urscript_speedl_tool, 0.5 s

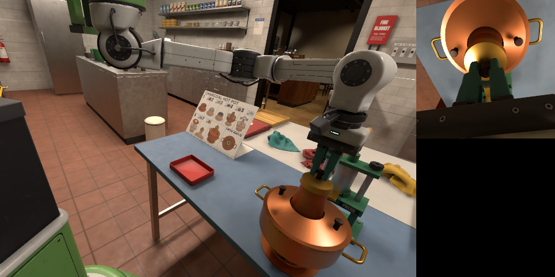R 288 244 365, 0 100 0, -67 0 74, 17. Base. Camera 525, 4 44 90, 100 -8 0

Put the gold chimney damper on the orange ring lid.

speedl(in_tool([0.000, 0.000, 0.000, 0.00, 0.00, 0.00]), a=5)
rq_move(147)
set_base([0.000, 0.000, 0.000])
